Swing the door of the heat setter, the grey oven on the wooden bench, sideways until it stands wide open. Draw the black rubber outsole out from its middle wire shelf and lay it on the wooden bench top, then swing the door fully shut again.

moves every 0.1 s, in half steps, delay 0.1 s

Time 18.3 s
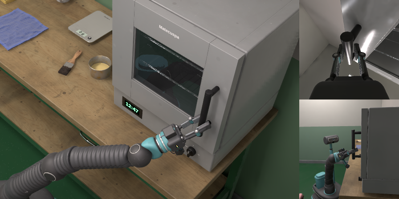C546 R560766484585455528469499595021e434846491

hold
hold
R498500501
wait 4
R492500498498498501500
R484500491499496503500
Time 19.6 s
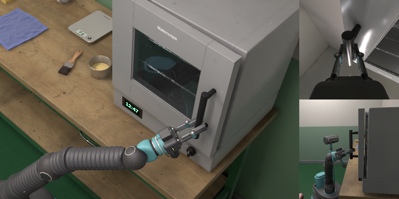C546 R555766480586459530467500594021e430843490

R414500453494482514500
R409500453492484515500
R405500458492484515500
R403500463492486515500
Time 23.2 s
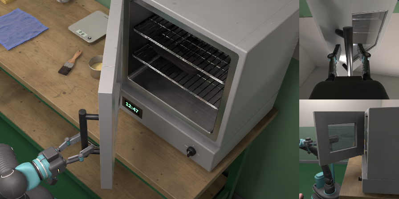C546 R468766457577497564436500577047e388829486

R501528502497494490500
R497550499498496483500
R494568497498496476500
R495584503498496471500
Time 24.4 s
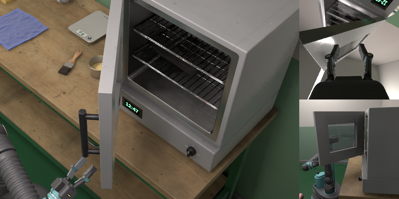C546 R468811469562460567444538574056e376826508

R542552548496504468505
R553536549496504468500
R560520549496506468505
R563510550496508468500
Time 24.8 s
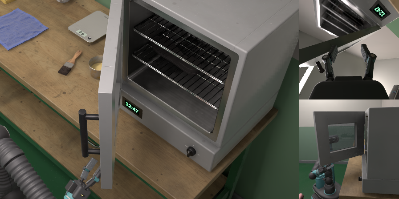C546 R476823480552446566458551575067e379826505

R561500551496508468505
R558490549496510468500
R552482547498510467504
R543474547498510467500
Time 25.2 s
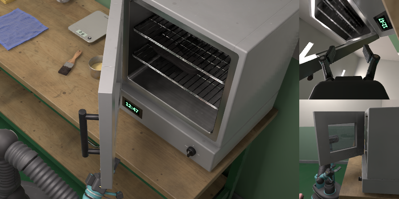C546 R490824491542436565476561576078e388827501

R537468548496510468504
R530462548496510468500
R528462544497510470500
R523466540498510471503
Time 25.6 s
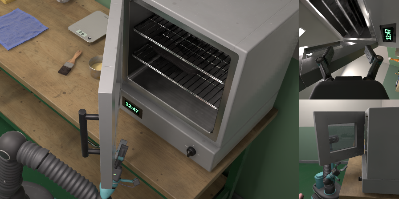C546 R498817501530428563497566575086e396829500

R518472534498508476504
R511478526500506482500
R507484517499504489500
R504494507500502496500
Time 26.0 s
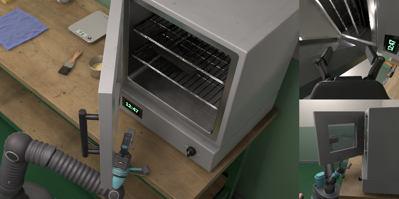C546 R502811509520425563514565574090e402830501

hold
hold
hold
R487500500
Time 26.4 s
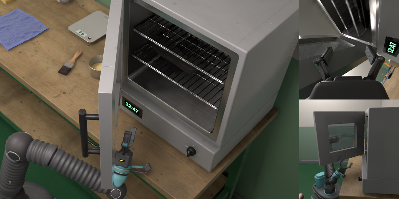C546 R503810509519424562516565574090e402830501

R475498500500502500500
R463498499499504498500
R454498499501506497500
R442498502501506497500
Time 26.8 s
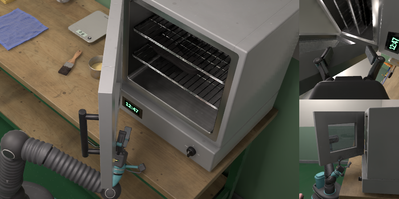C546 R497810509520424562518565574090e398829502

R430498505501506497500
R424498511502506499500
R420496516502506499500
R417496519499506498500
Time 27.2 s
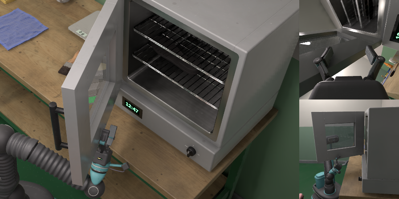C546 R482810511522423560522564574090e384826506

R417498524499504498500
R420498529501502497500
R421498535500500496500
R423500539499498494500
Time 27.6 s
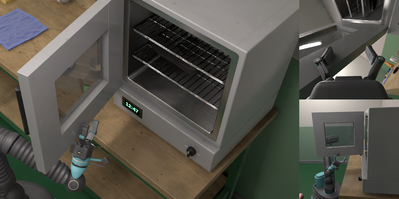C546 R464809516522422559525563573090e366826512

R426502544499496494500
R433502549499494494500
R438500554496494493500
R448500551496496493500
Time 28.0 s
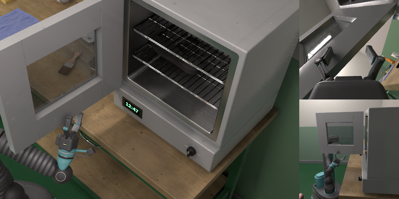C546 R449809526517422560526562574090e351829516

R456500544497496495500
R467500536
R474500528496500497500
R479500520
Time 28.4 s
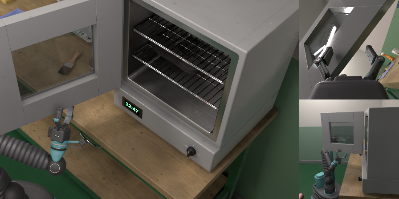C546 R440809535513422561526563574090e340832516

R485500515497500499500
R490500507
hold
hold
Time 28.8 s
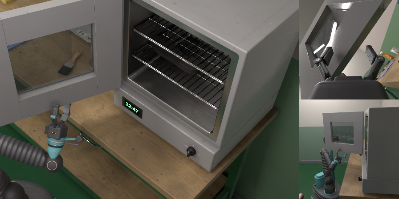C546 R437810538513423563527563572090e336834515

hold
R513502500498498501500
R530504500496496502500
R551508498493496504500
R566510496491494505500
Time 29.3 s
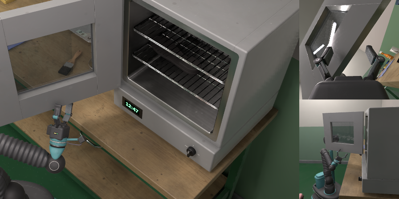C546 R440810538512424564525565572090e340832515

R581514495489492506500
R591514497488490504500
R597510496486488503500
R598506493484488504500
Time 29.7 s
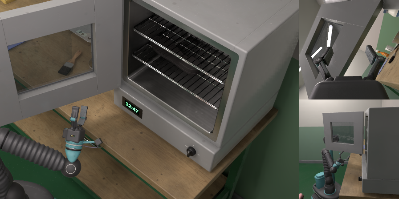C546 R456812537511430570519571568090e358827512

R596498492480488504500
R591488492474486502500
R587478492471486502500
R579472492471488502500
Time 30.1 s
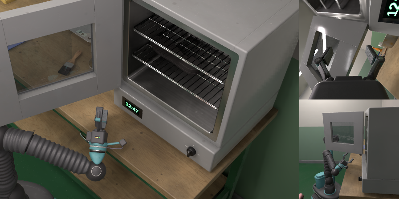C546 R477812536504442581511581557090e382826508

R573468493471490502500
R569468493470492500500
R560470493475494500500
R549474494479496500500
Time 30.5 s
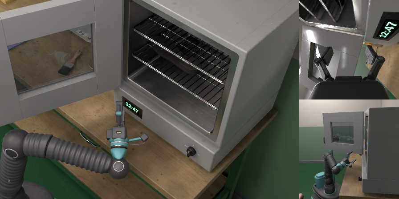C546 R494806534497462592507592538090e401830503

R535480497485496501500
R521488498489498501500
R509494500
R502496499
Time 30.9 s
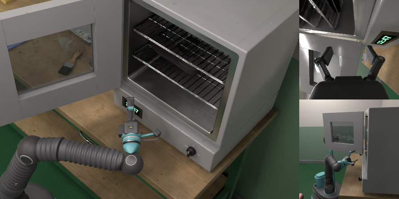C546 R502802533494474596505596526090e413834500

hold
R500500500
R500500500
R500492500e500492500
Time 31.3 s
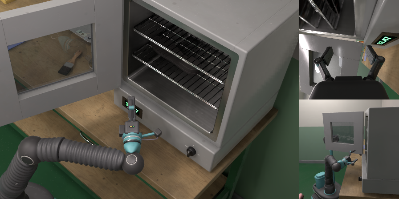C546 R502801533494474596505596526090e413834500

R500480500e500480500
R500466500e500466500
R500454500e500460500
R500448500e502458499
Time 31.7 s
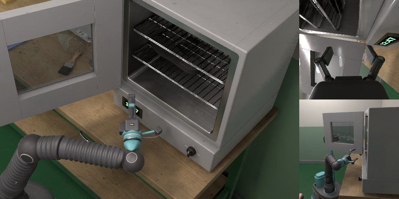C546 R502797533494474596505596526090e413830500

R500450500e502458499
R500456500e500458500
R500460500e500458500
R500460500e500458500
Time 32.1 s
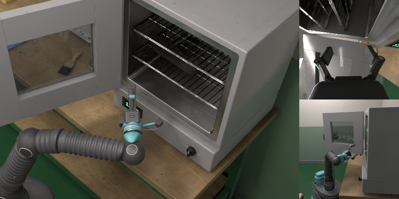C546 R502786533494474596505596526090e414821500

R500458500e500458500
R500460500e500458500
R500460500e500458500
R500460500e498458501
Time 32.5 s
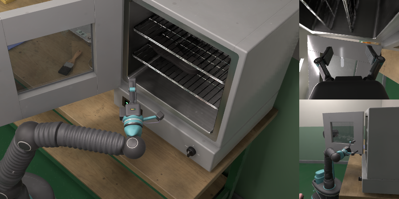C546 R502777533494474596505596526090e414812500

R500462500e498458501
R500470500e498458501
R500482500e498470501
hold
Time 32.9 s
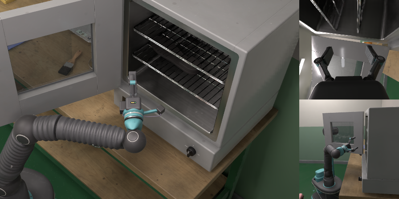C546 R502769533494474596505596526090e413803500

hold
hold
hold
hold
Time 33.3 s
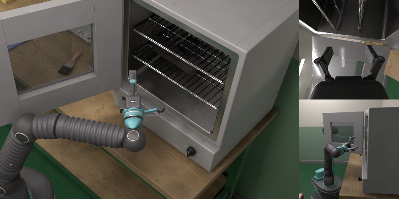C546 R502769533494474596505596526090e413801500

R504492503496502500500
R510486506489504501500
R519478510484506504500
R525472514479508507500
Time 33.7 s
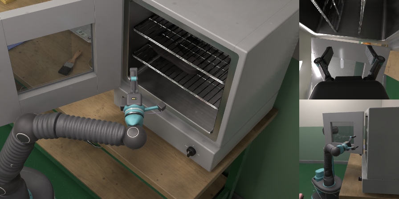C546 R504767534496479598505598521090e414802500

R530466518474510507500
R531466520472512506500
R527470517473514505500
R519474515480514504500
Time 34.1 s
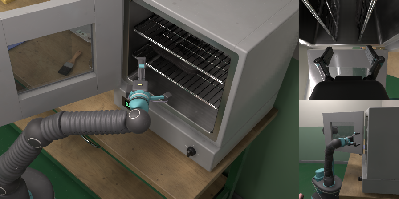C546 R510760538504499600501600501090e423806498

R513480511486512503500
R511488508492508502500
R506494503
R501498502500502500500
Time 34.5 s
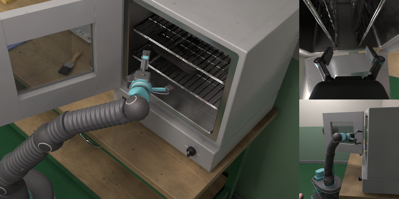C546 R513757540511509599499600491090e431811498

R498498501
hold
hold
hold
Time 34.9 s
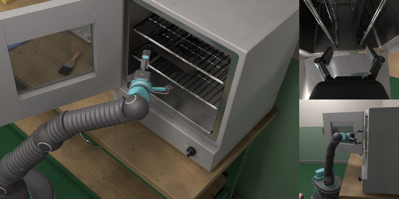C546 R513756540512509599499600491090e431810498

R503500501498500496500
R505500502497502490500
R510502502492506481500
R512502501490508476503
R516502500489508472503
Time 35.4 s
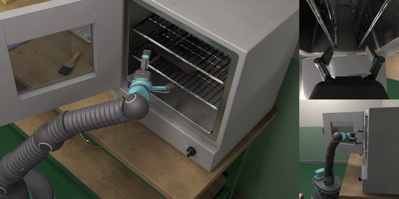C546 R514757541515511598506599488090e432811498

R519502501488508468500
R519500501487510466500
R521502500486510469504
R519500501486508469500
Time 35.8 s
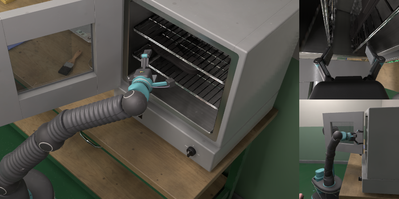C546 R518757541524515596527594478093e432811499

R521500500486508469500
R521500500485508467500
R521500500485508467500
R523500501486508469500
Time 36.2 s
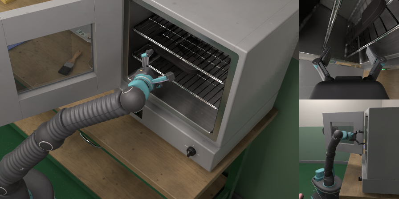C546 R522757541533519592547582466094e432811499

R523498501486508469500
R524500503483508468500
R524500503483508468500
R527502504483508468500
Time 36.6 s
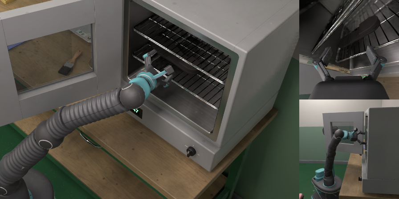C546 R527757541543520588562564455094e431810501

R529504503482506471500
R530506505482506471500
R534510504482506471500
R530508505482506471500
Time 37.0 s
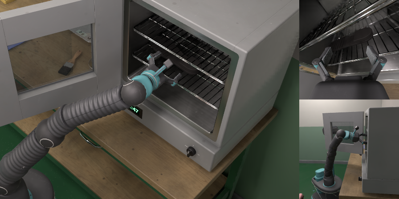C546 R534759542552521583572542445094e431810502

R531510504483506473500
R528508506484506474500
R528508506483504477500
R524506503485504481500
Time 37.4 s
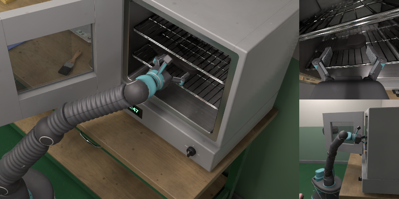C546 R540761543559519578576519438094e431809504

R522506502488504482500
R515504503490504485500
R511504503493502490500
R505502502497502495500
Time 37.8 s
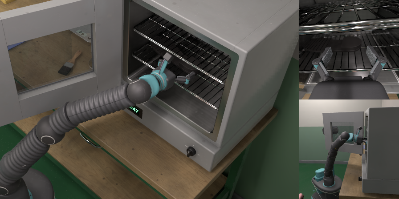C546 R545762544564519575576503435094e431810505

hold
hold
hold
R508502507500502500500
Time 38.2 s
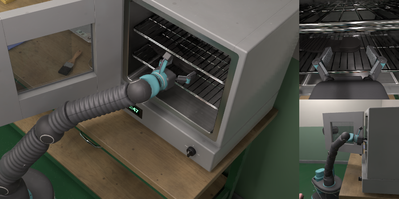C546 R545762544565518574575500434094e430809506

R517504516500506500500
R525506521500508500500
R523504522500508500500
R522506520500508500500
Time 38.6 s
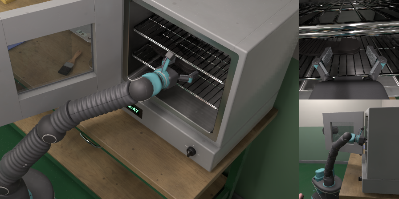C546 R549763547567518572573500432094e432811507

R520504516500506500500
R515502515500506500500
R516504512500506500494
R511502512500506500500
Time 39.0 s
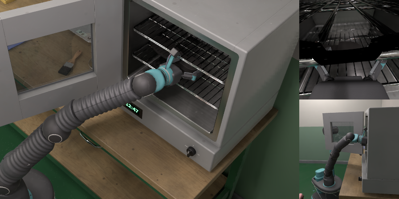C546 R553764551571519568569500428094e436813510

R513504511500504500500
hold
R503500501
hold
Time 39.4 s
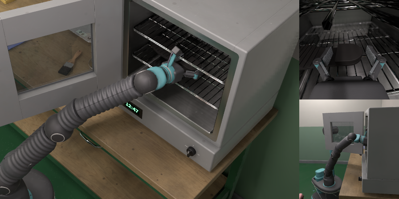C546 R555765553573518566567500426088e437814512

R502500499500500500460
R499500498500500500460
R500500500500500500460
R500500500500500500490
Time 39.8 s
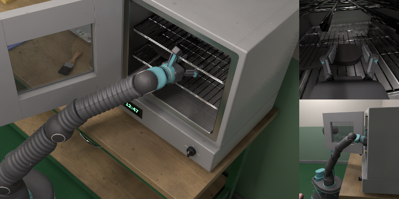C546 R555764553573518566567500426070e438814511

R503506501501500502490
R503512501499500503490
R503512501498500501490
R503510501498500501490
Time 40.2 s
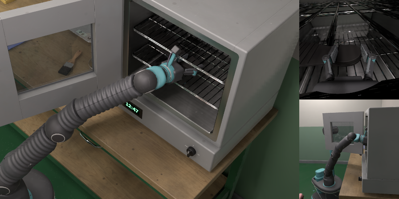C546 R555763553573517566567500426067e438814511

R503510501499500503490
R503512501499500503490
hold
hold
